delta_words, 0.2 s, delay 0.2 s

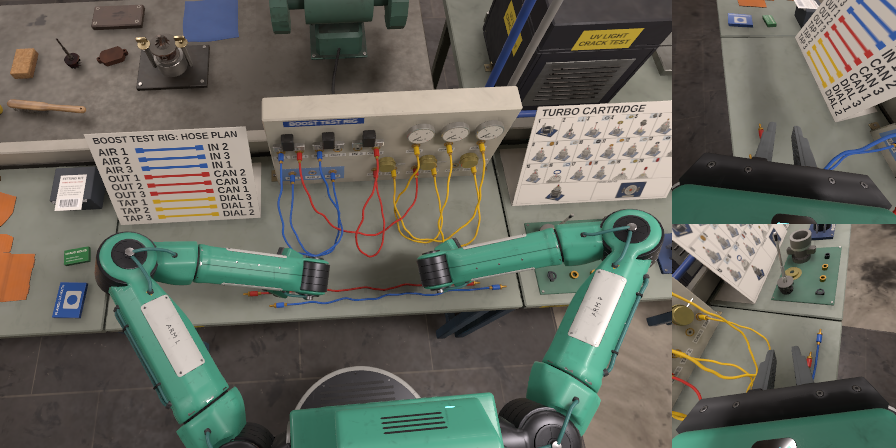R 348 1106 350, 62 70 36, 44 6 -90, 23. L -189 1104 318, -66 70 27, 34 -4 94, 23. Base. Camera 1270, 0 93 37, 100 0 0

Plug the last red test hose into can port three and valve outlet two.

R right 19 down 51 near 24 tipnear 2 cw 18 tipright 2 L left 31 down 57 near 27 tipnear 2 ccw 18 tipleft 2 B500500500
